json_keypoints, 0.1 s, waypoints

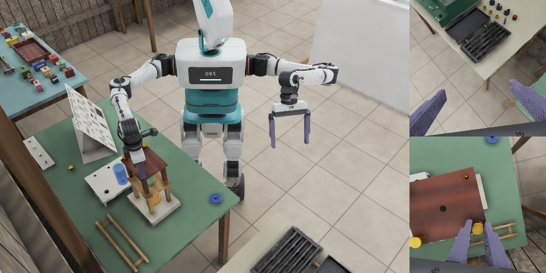R 602 -270 1061, 0 0 -100, 92 39 0, 23. L 490 332 1130, 49 9 -87, 17 -98 0, 128. Base. Camera 1415 47 2112, -70 -5 -72, -4 100 -3
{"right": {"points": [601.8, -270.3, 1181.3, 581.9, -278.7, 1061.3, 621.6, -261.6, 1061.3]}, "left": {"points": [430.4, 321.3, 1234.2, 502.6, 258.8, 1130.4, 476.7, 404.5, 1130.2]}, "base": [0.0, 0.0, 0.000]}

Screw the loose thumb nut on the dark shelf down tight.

{"right": {"points": [601.8, -270.5, 1176.4, 591.7, -267.9, 1056.5, 611.3, -273.2, 1056.4]}, "left": {"points": [431.4, 321.0, 1234.2, 503.4, 258.6, 1130.4, 477.6, 404.3, 1130.2]}}
